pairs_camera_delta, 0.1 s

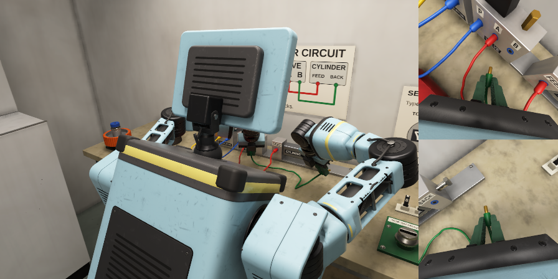R 426 118 1064, 51 67 54, 47 31 -83, 13. L 191 60 1301, 11 59 80, 99 -2 -11, 13. Base. Camera 647, -7 -91 -40

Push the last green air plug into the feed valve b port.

R: position x=-28 y=-16 z=+33 rotation rx=-0.6 ry=-11.9 rz=-5.1 grip=-13 | L: position x=+0 y=-9 z=+5 rotation rx=+0.7 ry=+10.1 rz=+4.3 grip=-13 | base forward=+0 left=+0 turn_left=+0.0
